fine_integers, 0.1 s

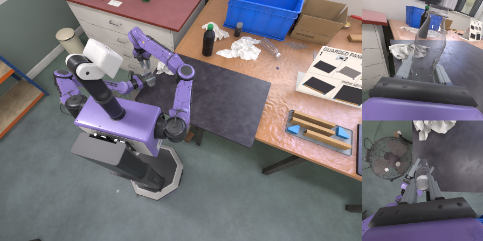R 496 84 1027, 1 0 -100, 4 -100 0, 31. L 511 74 913, 78 -61 -14, -62 -79 0, 50. Base. Camera -200 -372 1823, 42 15 -90, 26 -96 -4
49630,8433,102729,31405,645,124,3109,51085,7427,91251,19801,-6793,17179,4978,0,0,0

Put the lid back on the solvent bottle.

49580,8372,102714,30160,-8833,-4,2142,51039,7374,91205,19828,-6883,17215,4403,-5,0,-1
